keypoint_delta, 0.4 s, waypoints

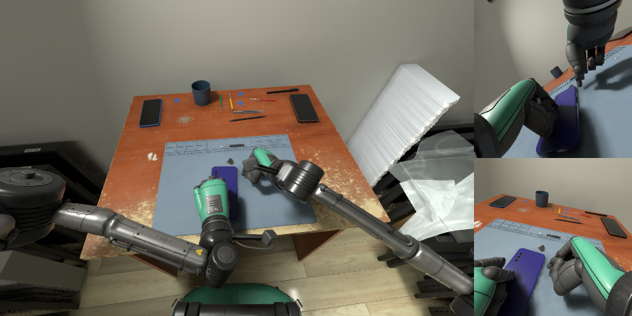R 23 478 309, -47 88 8, 4 -7 100, 0, tips 21 44 80, 18 47 124, 6 43 74, -10 40 66, -22 39 60. L -51 481 260, -11 80 59, 15 60 -78, 0, tips 21 -44 80, 17 -52 126, 6 -44 74, -10 -40 67, -22 -39 60. Base. Head 0 44. Camera 1259, 0 80 61, 100 0 0

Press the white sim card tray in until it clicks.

R487506501500501501500501501t500500500i499500500m500500500r500500501l500500501 L499513503498501497498501498t500500501i499500500m500500501r500500500l500500501 B500500500 E500500
